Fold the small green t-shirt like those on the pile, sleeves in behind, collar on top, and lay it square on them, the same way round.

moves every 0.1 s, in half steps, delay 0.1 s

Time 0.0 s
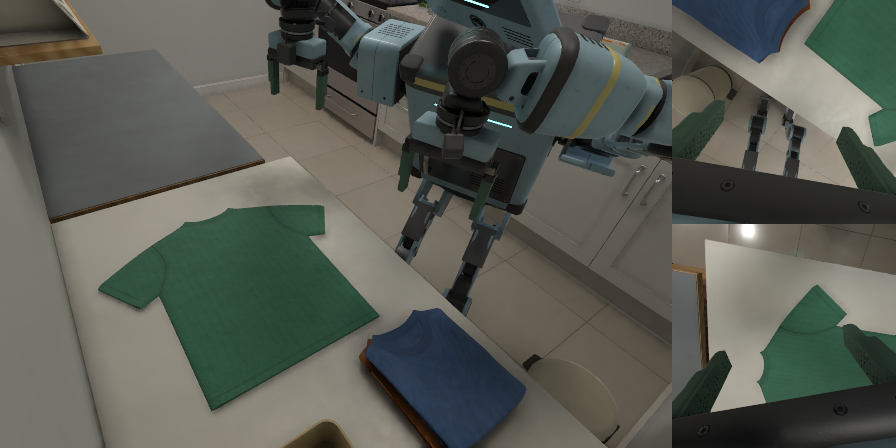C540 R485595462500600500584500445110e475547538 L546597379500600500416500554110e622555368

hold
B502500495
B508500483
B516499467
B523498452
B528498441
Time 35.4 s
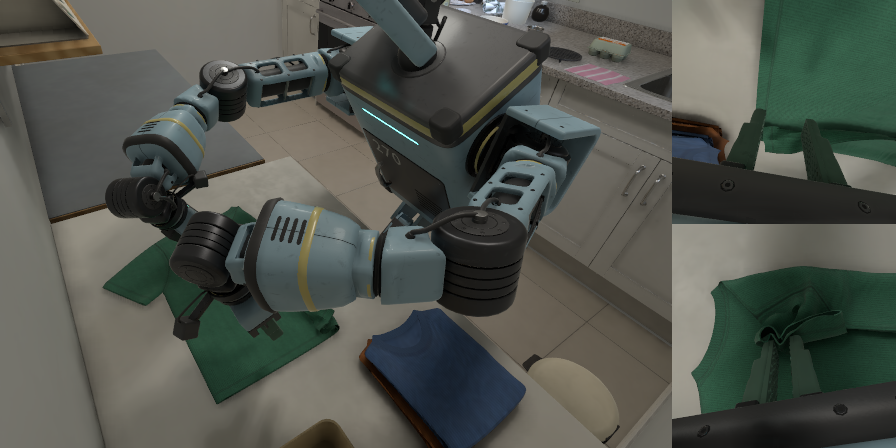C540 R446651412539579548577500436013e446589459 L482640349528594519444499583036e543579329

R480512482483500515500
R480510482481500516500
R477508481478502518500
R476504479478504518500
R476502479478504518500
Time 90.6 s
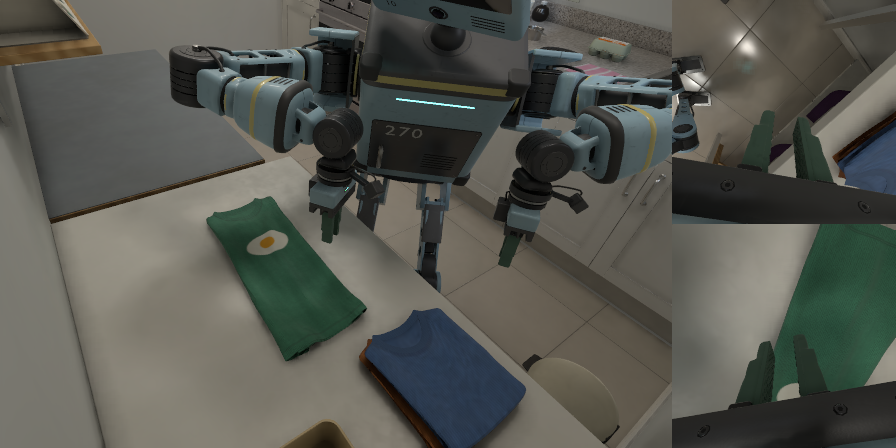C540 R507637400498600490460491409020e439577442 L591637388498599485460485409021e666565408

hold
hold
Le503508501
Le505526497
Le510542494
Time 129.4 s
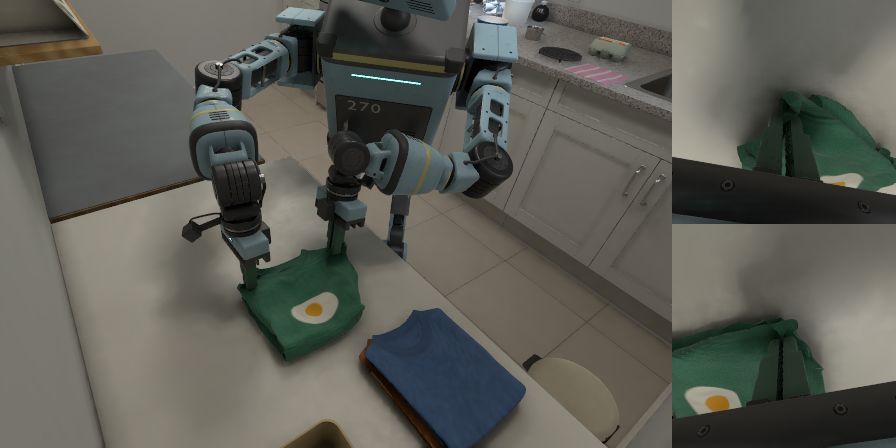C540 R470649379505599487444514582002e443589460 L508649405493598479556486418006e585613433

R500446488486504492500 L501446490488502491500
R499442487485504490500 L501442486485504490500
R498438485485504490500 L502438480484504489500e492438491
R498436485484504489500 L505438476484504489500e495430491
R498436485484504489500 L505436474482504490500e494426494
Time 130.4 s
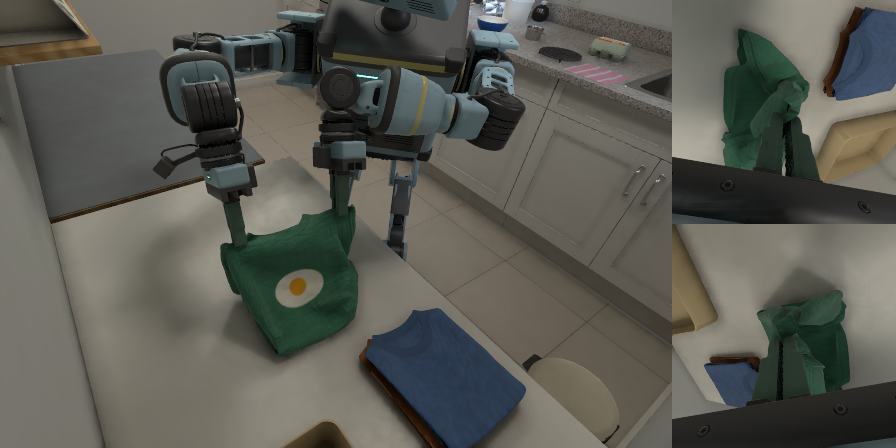C540 R469617372520589458455546577002e433578467 L509617395508587452544454423005e581584432

R497446488486504492500 L500444481486504492500
R497448488487504494500 L500448481487504494500
R497456488489504493500 L500456484489504493500
R498458489489504493500 L500458484489502493500
R497466490490504494500 L500464488490502494500
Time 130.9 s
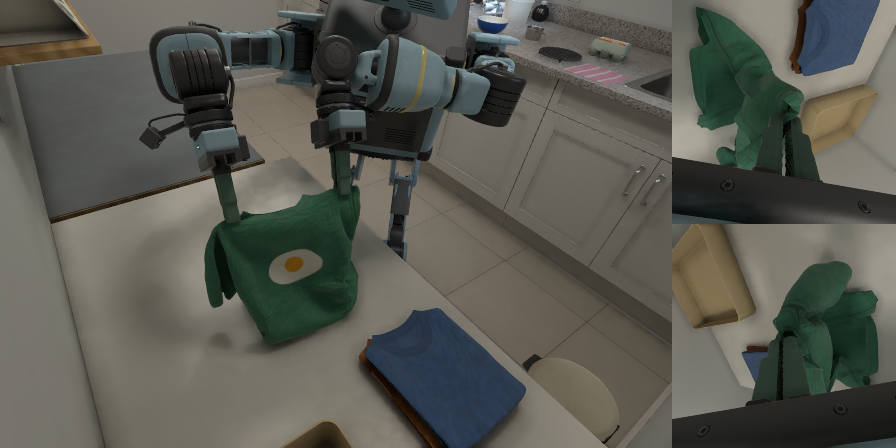C540 R468602368525580446463560571002e431574470 L509601390512579440538441429005e577573434

R497480495 L500480493
R499492498 L501494497497500499504
L499500498500500500500
L500500500
hold
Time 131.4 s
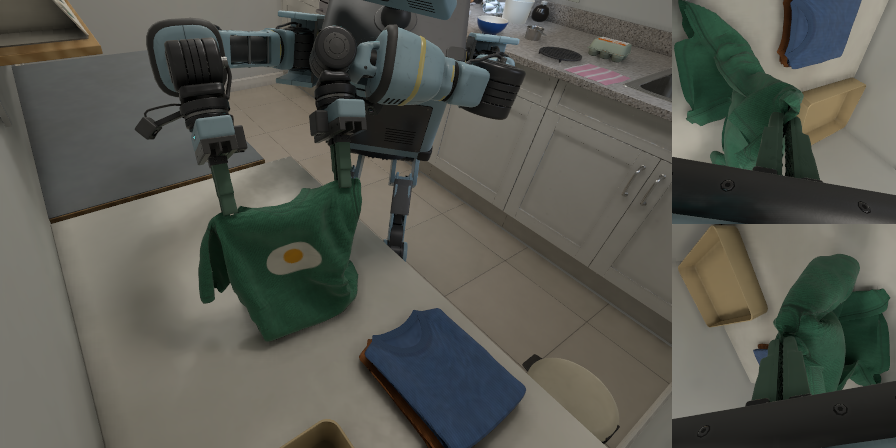C540 R468599367525579444464562570002e430573470 L509599389513578438536438430005e577571435

hold
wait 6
R500486496496500498497 L500486493496502498492
R498472489491502496500 L501472486491504496500
R499460487488504495500 L501460483488504495500
R499456487487504494500 L502456480487504494500
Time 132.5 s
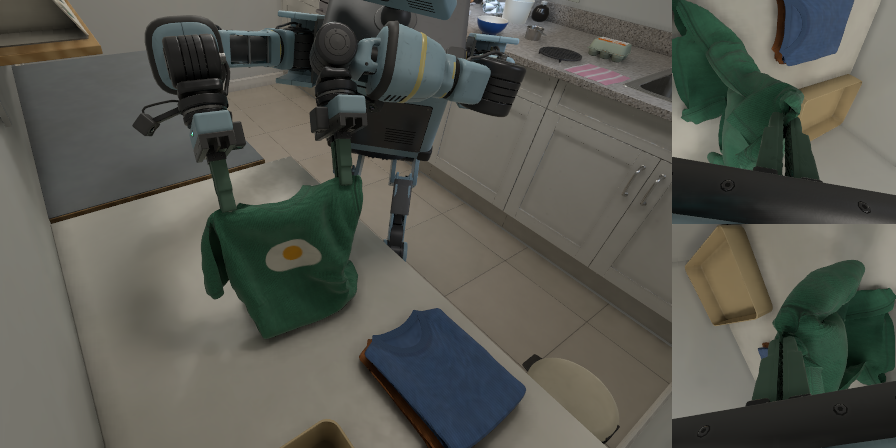C540 R468596366526577441465564568002e430573470 L509596387513575436535436432005e577569435

R498450485487504494500 L501450478486504492500
R496446481484506493500 L500446477484504493500
R499442482483506491500 L501442474483504491500
R497440483483506491500 L503440473483506491500
R497438483482506492500e501480506 L502438476482506492500
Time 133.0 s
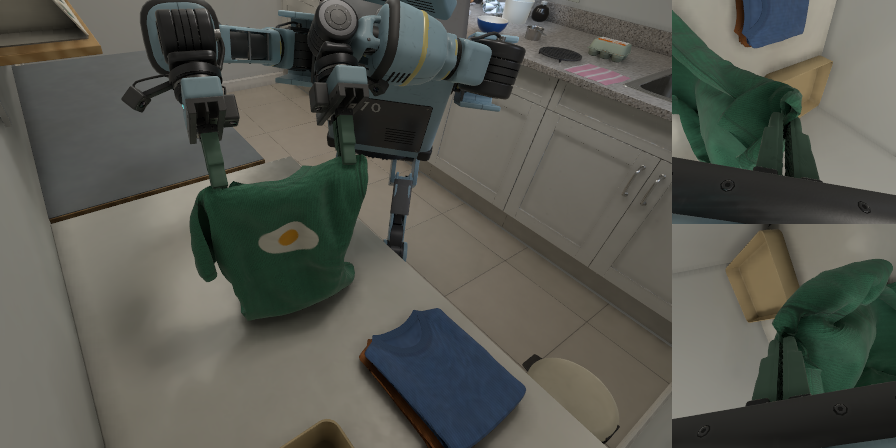C540 R467582362528566430473575560002e431570471 L510582381515565426528425440005e575562438

R497440483482506492500 L500438477482506492500
R496440486482506492500 L498440478482506492500
R496442486483506494500 L498442478483506494500
R497446488485504495500 L500448481484506493500
R498452489487504494500 L501452483485504495500
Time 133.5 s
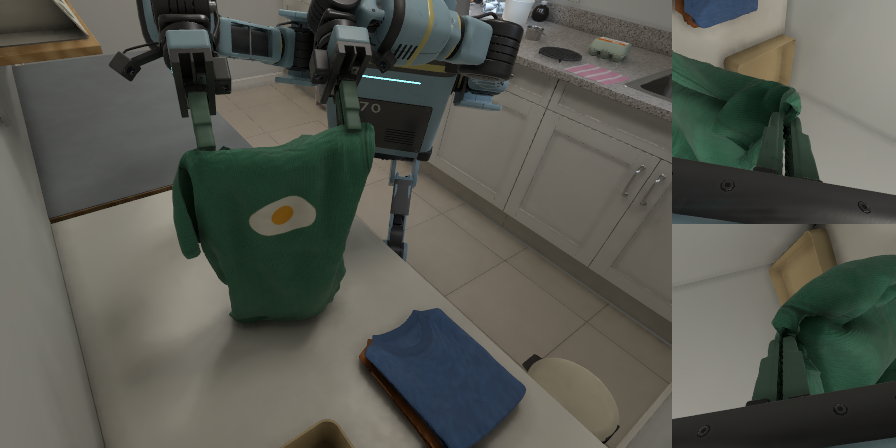C540 R466565358528552419481586548002e432565472 L510565374514551415519415452005e574556441

R495460491487504494500 L500456484488504495500
R495466491488504495500 L499464487490504494500
R497480495 L499480494
R500492500
hold
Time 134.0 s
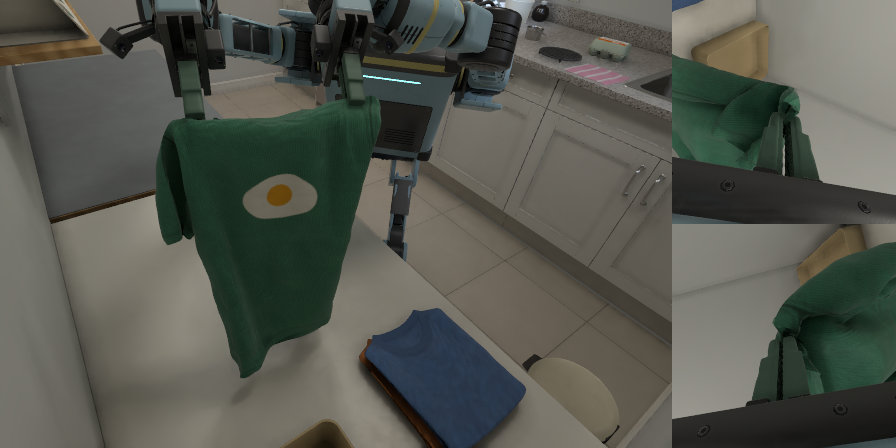C540 R466555355527542413486591540002e433564472 L510555371514542410514409460005e573553444

L500500500
hold
hold
hold
hold
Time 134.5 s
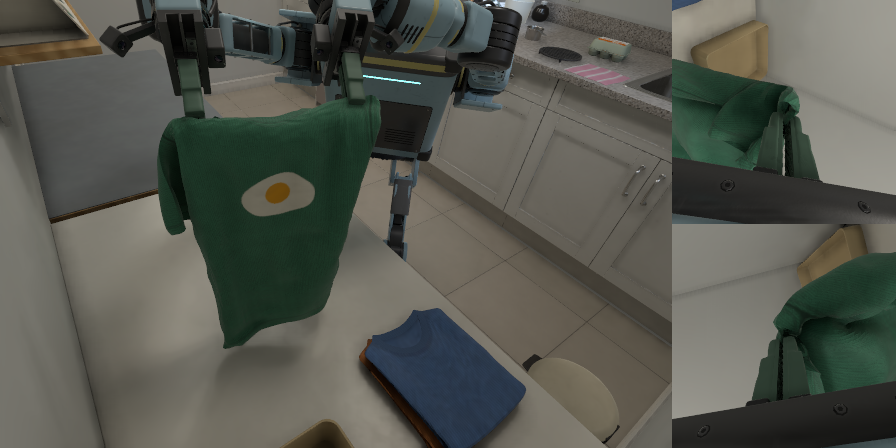C540 R466555356527542413486591540002e433564472 L510555371513542410514409460005e573553444

hold
hold
hold
hold
hold
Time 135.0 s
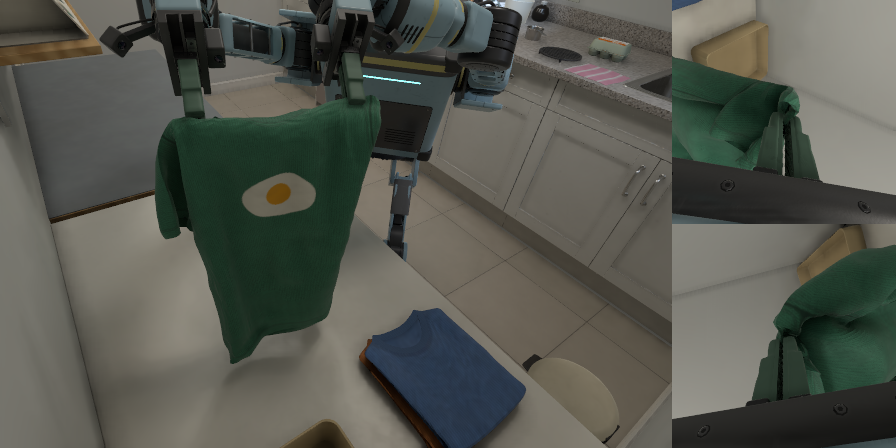C540 R466555356527542413486591540002e433564472 L510555371513542410514409460005e573553444

hold
hold
hold
hold
hold
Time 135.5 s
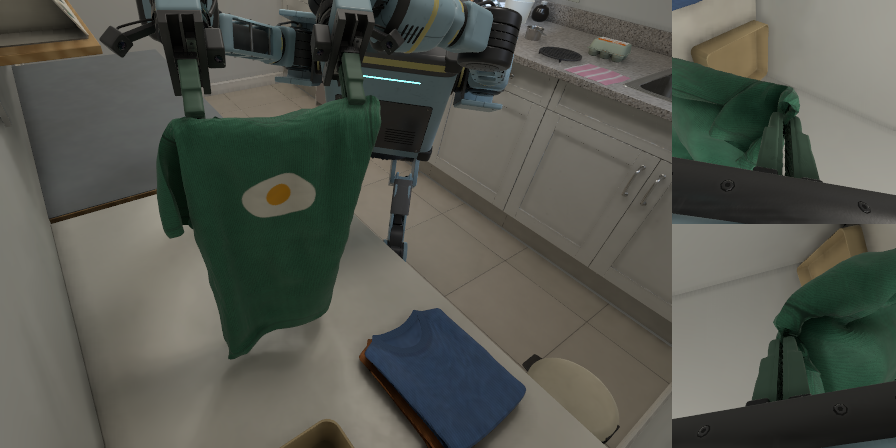C540 R466555356527542413486591540002e433564472 L510555371513542410514409460005e573553444

hold
hold
hold
hold
hold
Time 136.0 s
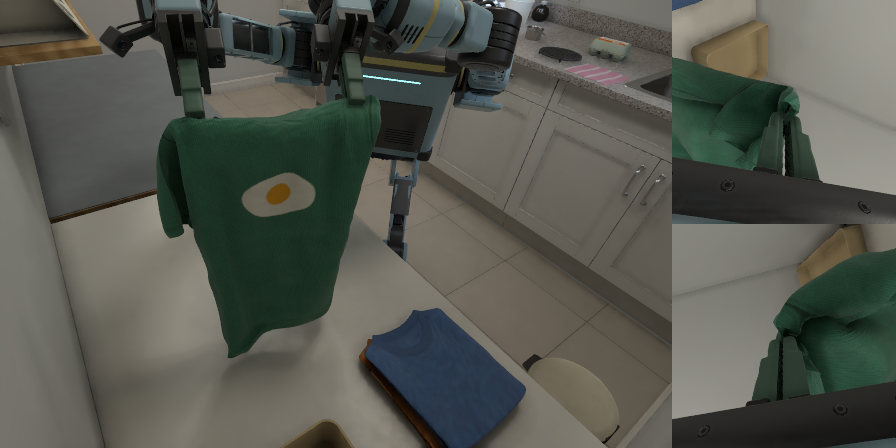C540 R466555356527542413486591540002e433564472 L510555371513542410514409460005e573553444

hold
hold
hold
hold
hold
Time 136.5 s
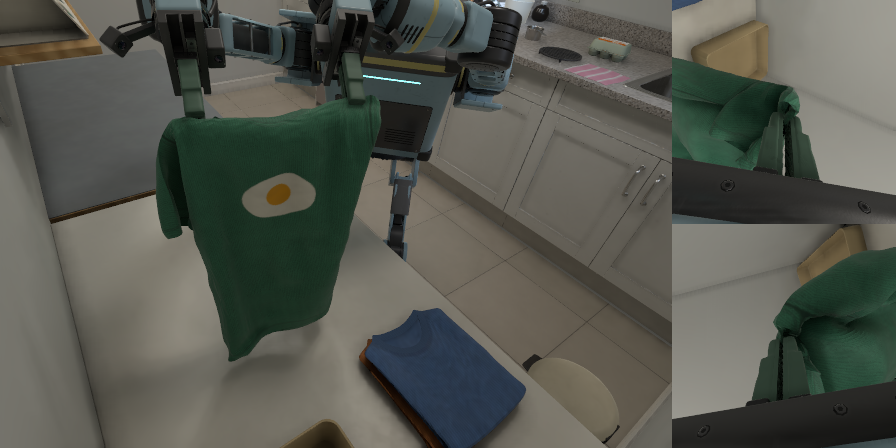C540 R466555356527542413486591540002e433564472 L510555371513542410514409460005e573553444

hold
hold
hold
R496512509503500501500 L496512509503500501500
R493524520508500502500 L493524520506500503500
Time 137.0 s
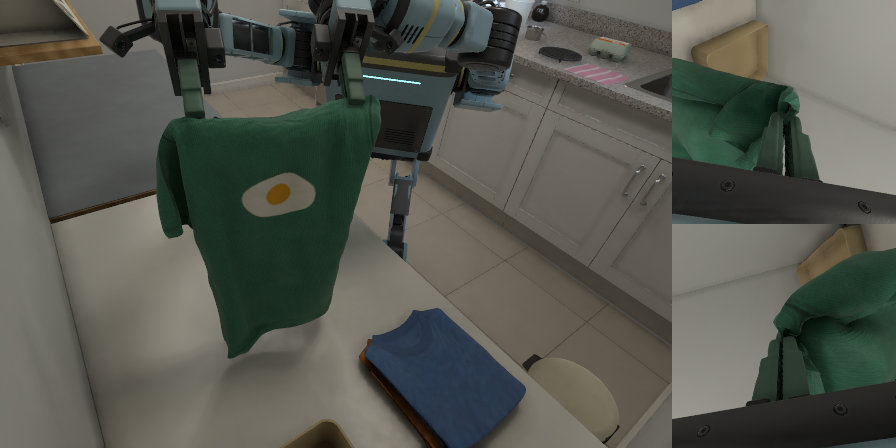C540 R466555356527542414486591540002e433564472 L510555371513542410514410460005e573553444

R489530525511500503500 L490530527509500504500
R490532527510500506500 L490532527511500503500
R490536529512500505500 L491536528512500505500
R491538531512500505500 L488538530512500505500
R490540534514500504500 L487540533512500505500
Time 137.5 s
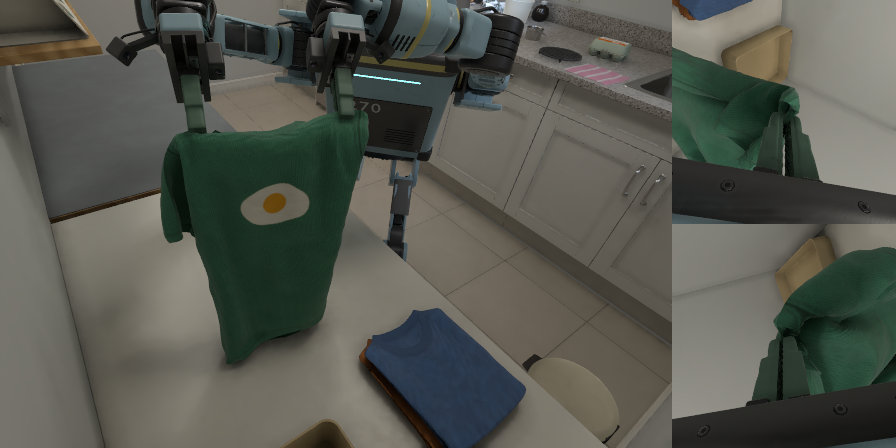C540 R463565364525553419482585550002e426565477 L507565379511552415518415450005e574555442

R486544536514500504500 L486544536514500504500
R486546536515500505500 L487546538515500505500
R487548538516498507500 L486546539516500507500
R487546540516498507500 L487546540515498505500
R483550542517500506500 L485550541516500504500
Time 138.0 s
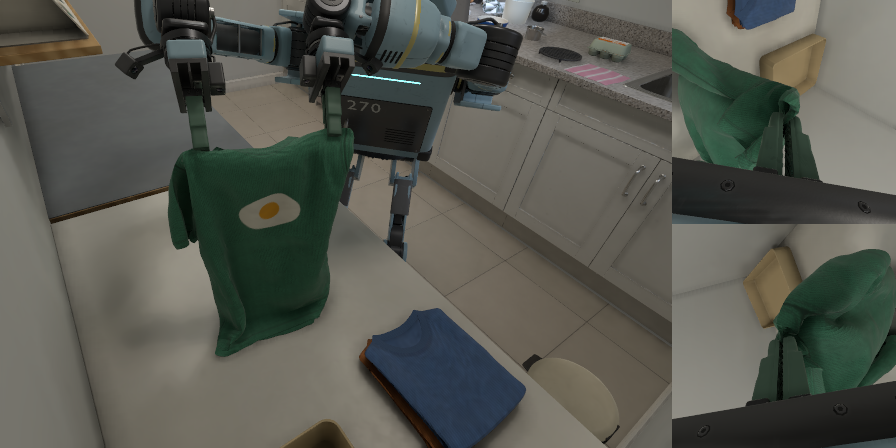C540 R459578375522565427478576561002e419568483 L503578390509563423522424439005e573560440

R484552544517500506500e479502524 L484552544517500506500
R484554544517500506500 L483554545518500508500e498512497
R483552545517500506500 L483554545517500506500e497506499
R484554547519500505500 L482554548519500505500
R483556550520500507500 L483556550520500507500e498514497
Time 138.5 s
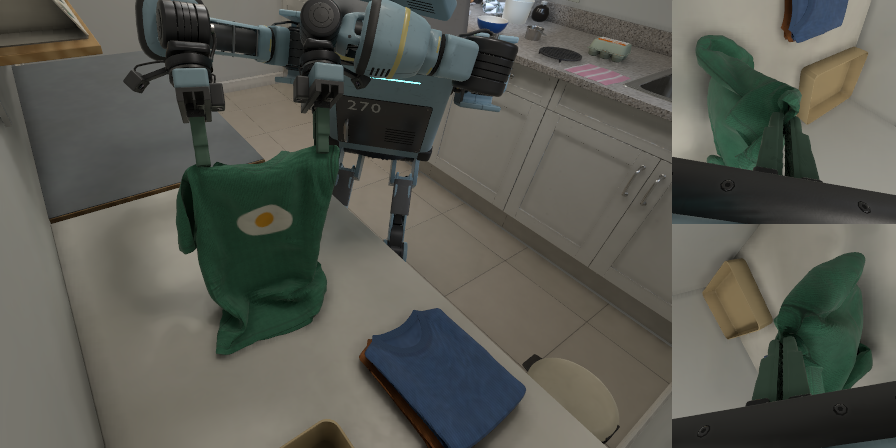C540 R455593387518577438474564572002e413570489 L498592402505576435526436428005e572564439

R483558550520500507500 L483558550518500508500e496510498
R483556550518500508500 L482556548518500508500
R483558550518500508500 L481556551520500507500
R482558548520500507500 L481558551520500507500
R482556548520500507500 L482556548518500508500
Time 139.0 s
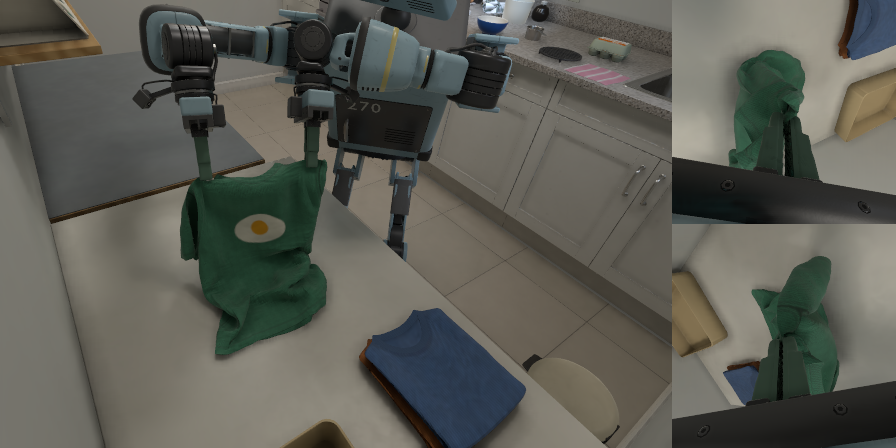C540 R450609401513588453471548583002e409574495 L494608416500586449529452418005e570570438

R483556550517500506500 L483556550518500508500
R483556550517500506500 L483556550520500507500
R483554550520500507500 L480554549519500505500
R482554548520498507500 L482554548517500506500
R482552548517498506500e491504517 L484552547518500508500
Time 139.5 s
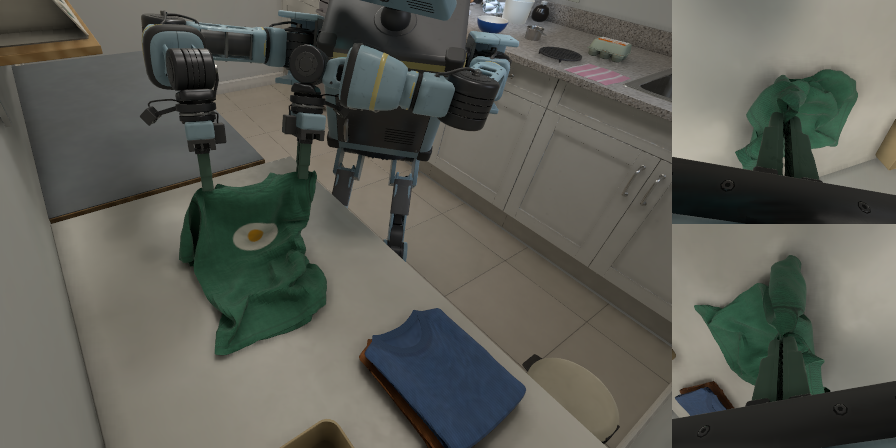C540 R445624415507595470468531590002e405578500 L489624430494594465532469411005e568580437

R484550547516500507500e491506517 L484550547517500506500
R484548544516500507500e492510514 L483548545516500507500
R484548544516500504500 L484548544515500505500
R485544541514500504500 L483544542513500506500
R485544541512500505500 L485544541512500505500
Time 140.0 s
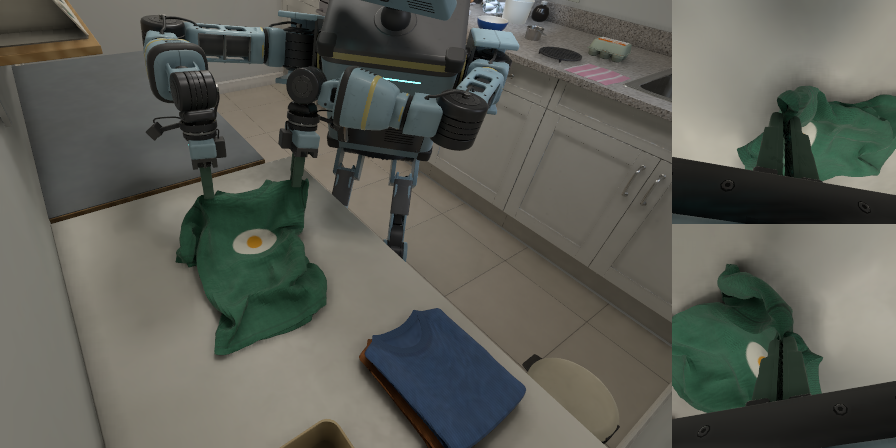C540 R441636426503598482467518593002e403580504 L485636441490597478533483407005e566588437

R484540540510500506500 L486540539511500503500
R486538539509500504500 L487538538509502504500
R488536535511500503500 L486536536509500504500
R489536532511500503500 L487534533509500504500
R488532530509500504500 L489532532509500504500
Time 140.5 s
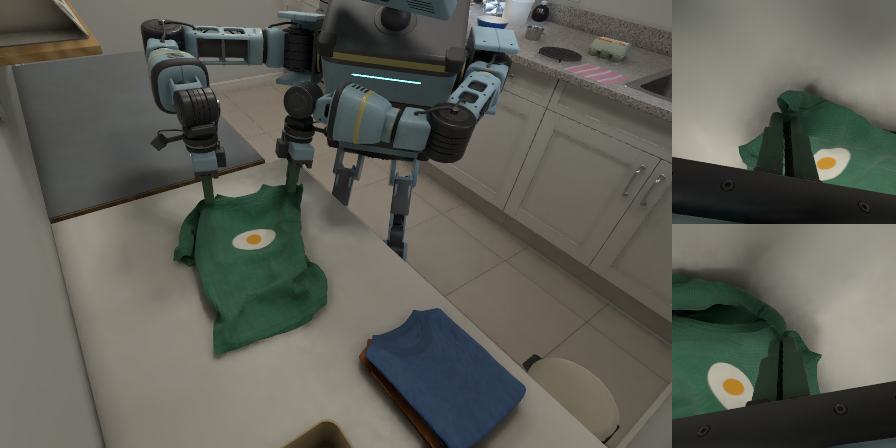C540 R437648437499600493467506594002e401585509 L481648452486598488533493406005e563598439

R488530530506500503500 L490530529509500504500
R490528529506500503500 L491528528508500502500
R491524524506500503500 L492524526506500503500
R495514515 L495514515
hold
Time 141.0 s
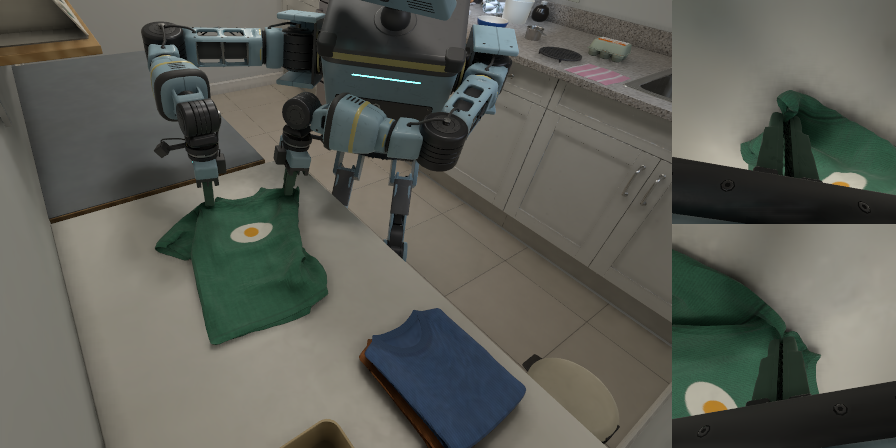C540 R435654444497600498466500594002e400587512 L479654459483598494534500406005e562603441

hold
hold
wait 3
R500500500500500500534 L500500500500500500532
hold
hold
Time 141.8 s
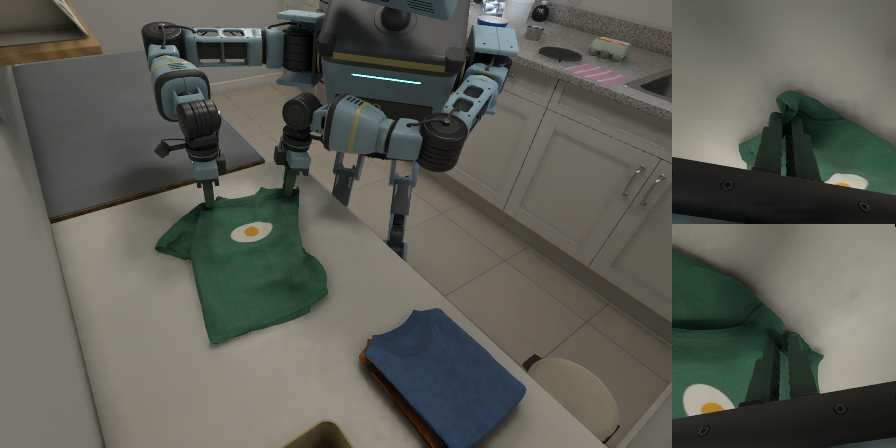C540 R435654444497600498466500594024e400587512 L479654459483598494534500406021e562603441

hold
hold
hold
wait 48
R500488500 L500490500
R500468500 L500470500
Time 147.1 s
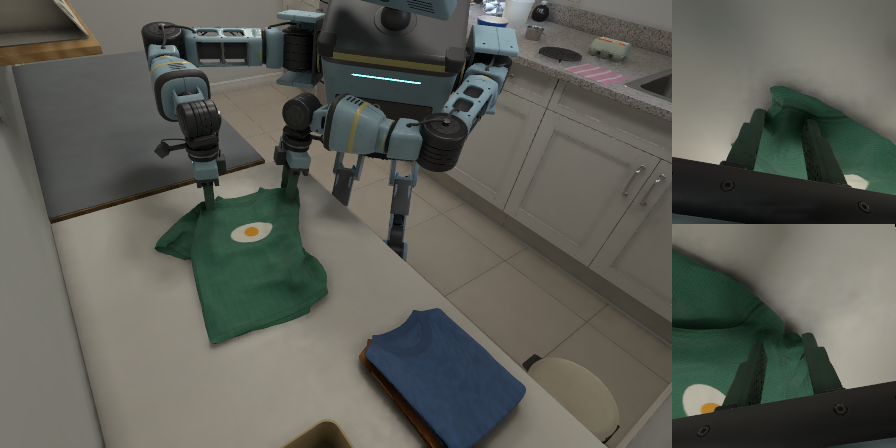C540 R435654444497600499466500594036e400587512 L479653459483598494534500406037e562603441

R502454499 L499454498
R500448500e499480503 L501448497
R500452500e501480502 L502452496499502498500e499482498
R502464499502504499500 L504464495499504498500e501484497
R501476502502506499500 L506474494501506497500e502482496
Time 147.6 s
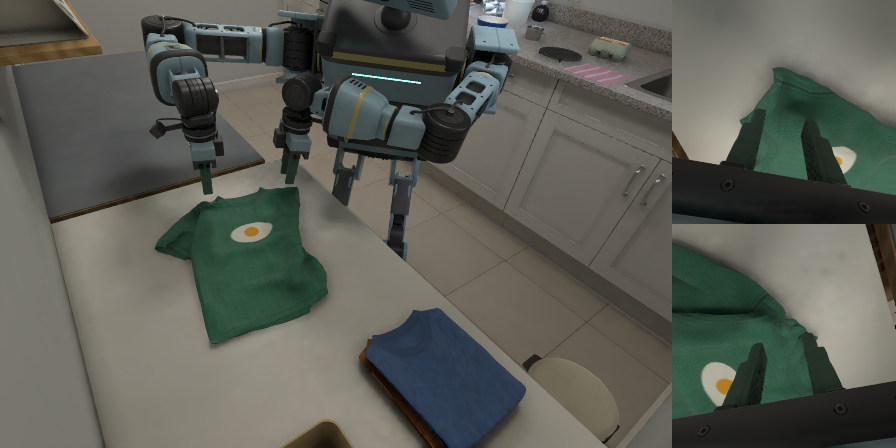C540 R435642444497600499467500594036e400583513 L479642459484599494532500405037e561598440

R501476497500506500500 L508474490500510496500
R502480499500508500500 L514480489498512497500
R503480498499510498500 L520480486498512497500
R502480496499510498500 L527480482498512497500
R502480496502510499500 L532480476498514497500
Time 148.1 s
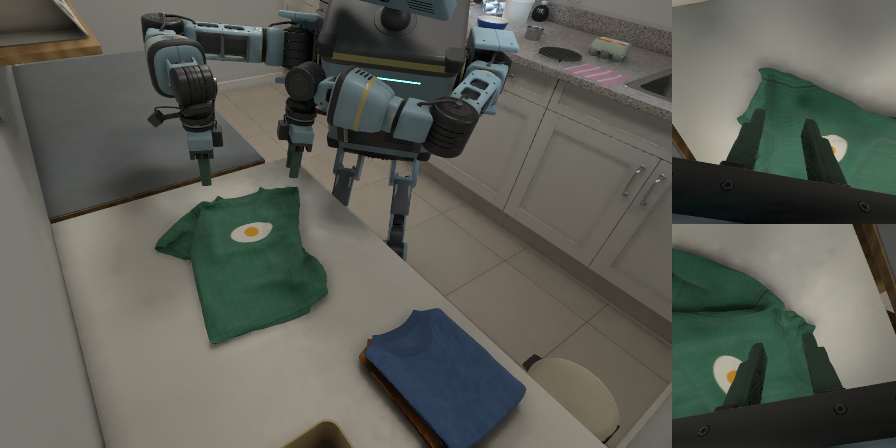C540 R435636443497600499475501597036e400581513 L484635455486599494522497402037e565593438

R506482494502510499500 L540480474499514494500
R507484491500510500500 L545482471499514494500
R505484492500512500500 L550482466500514496500
R507484491500512500500 L556484462500514496500
R508486490499510498500 L563484458497514495500
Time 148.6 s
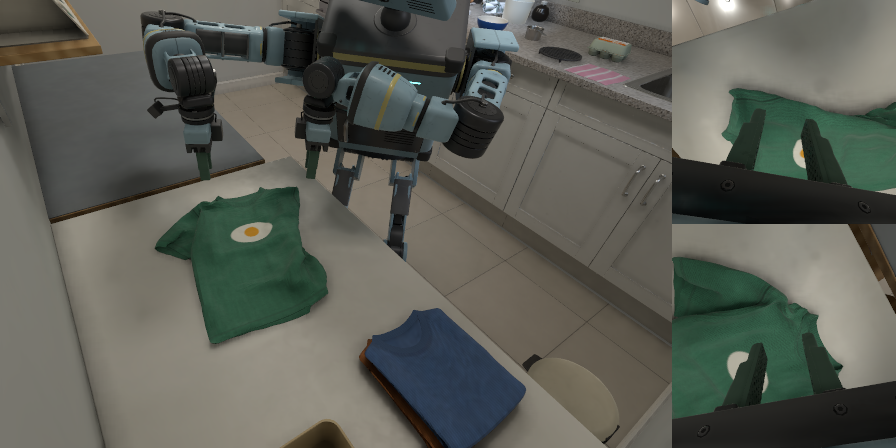C540 R437631441498600499486500599036e401579510 L496630446490599494508495400037e576590433

R508488490501510497500 L570486454497514495500
R508490490502510499500 L574488452499514494500
R509490488500510500500 L577490450499514494500
R509492488500510500500 L582492449498514497500
R509492488500510500500 L582492447498514497500
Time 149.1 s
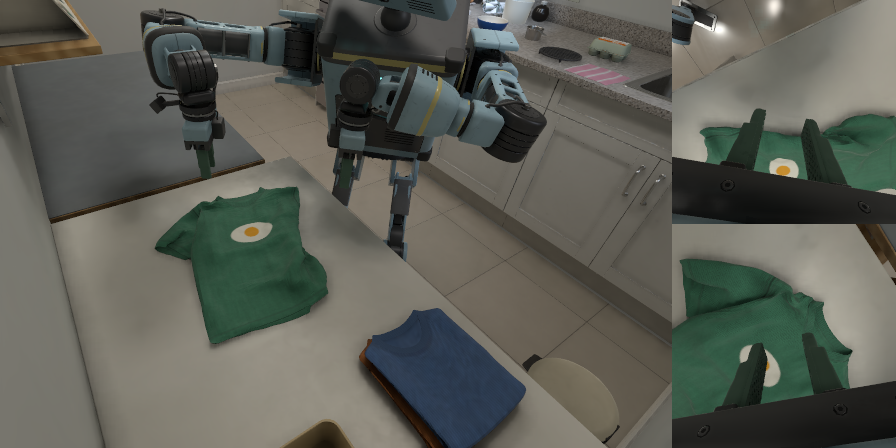C540 R439628438499600500496500600036e403578507 L517627432493600493494493400037e596589428

R511494487500510500500 L584494446499512494500
R509496488499510498500 L584494446499512494500e581476503
R509498488501508497500 L582496447500512496500e579474507
R509496488502508499500 L581496448498510497500e573488510
R509498488500508500500 L578498451498510497500
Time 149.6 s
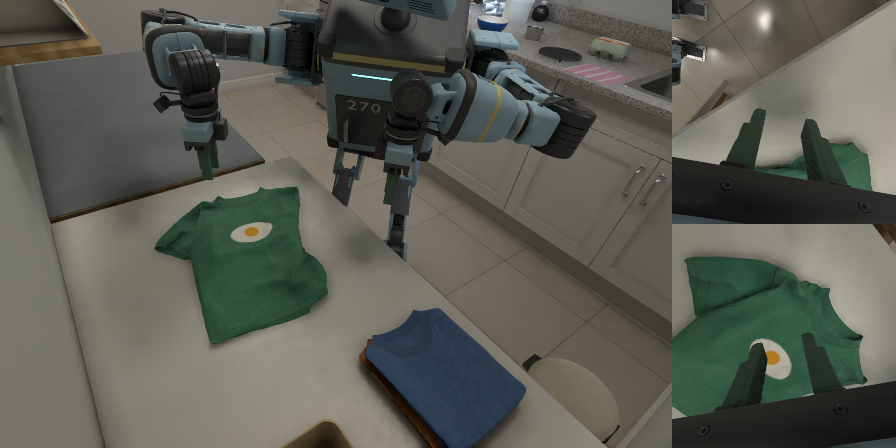C540 R441627435500600500504500600036e404577503 L540625417496600492482492402037e617585429

R509498488500506500500 L575498451498510497500
R508500490500506500500 L569500455500508496500
R507500491500506500500 L564500460501506497500
R505500492 L547500470499506498500
R502500496500502500500 L522500487
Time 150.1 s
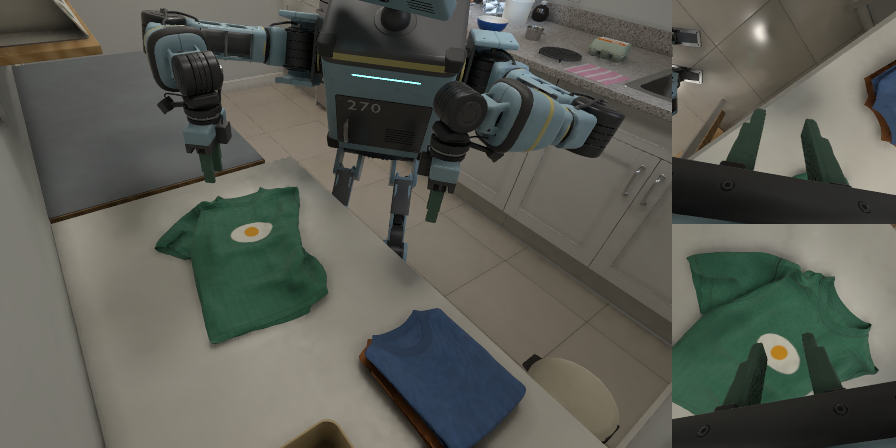C540 R444627432500600500510500600036e406576500 L558625405498600492474491404037e631586433

hold
L500500500
R500500500
B501501498
B502504493
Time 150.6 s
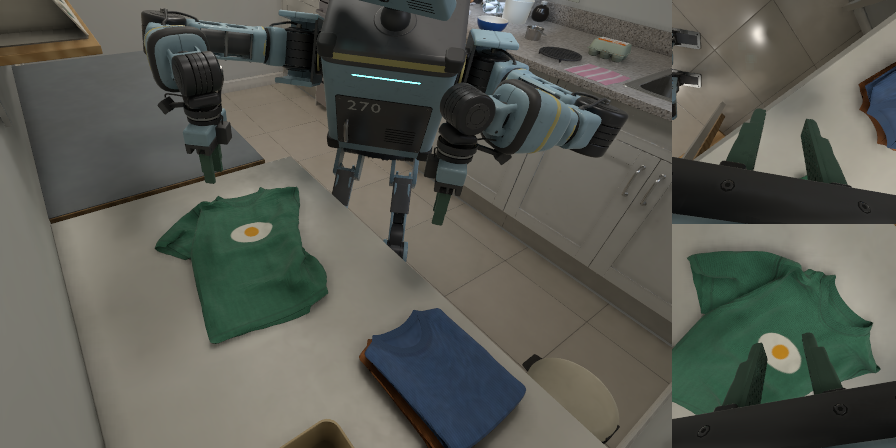C540 R443627432500600500510500599036e406576500 L558625405498600491474491404037e631586433

B504509486
B506514478
B508518470
B510521463
B512525457
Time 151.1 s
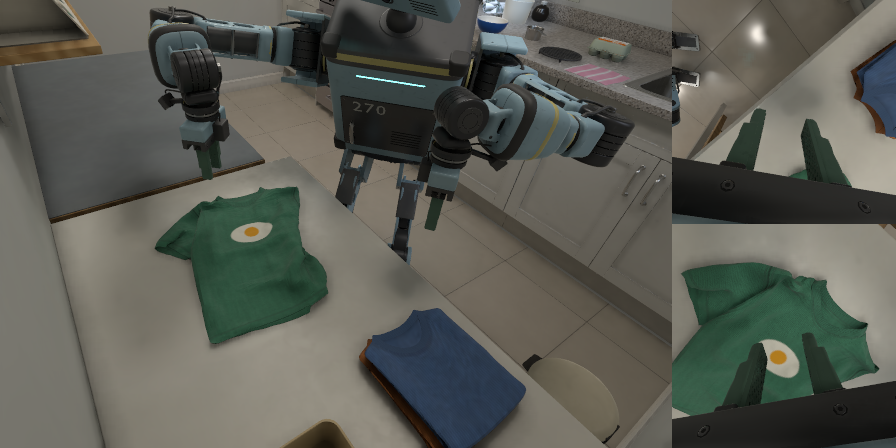C540 R441626437500600500520500598036e410576508 L552625399498600491465491407037e628586420

B513528452
B514530448
L500500500 B516533444
B517535441
B518535439
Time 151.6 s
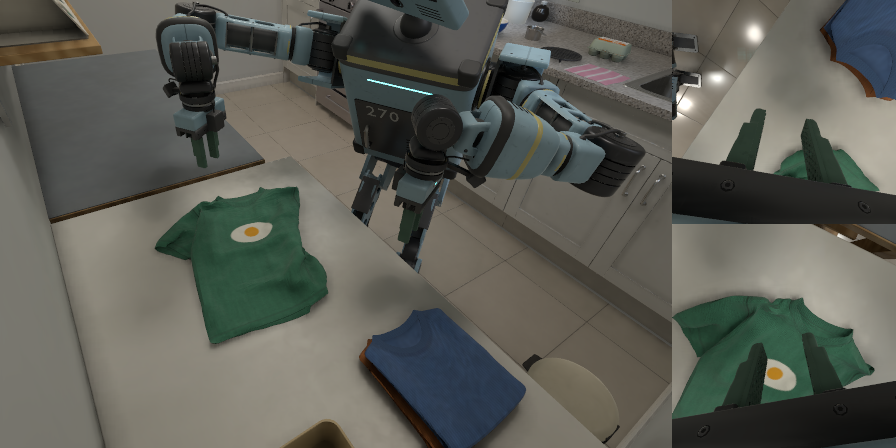C540 R437626447500600500537500593036e418576521 L540625390496600492449491415037e619586399

B518536437
B518536438
B517535439
B517534440
B516533443
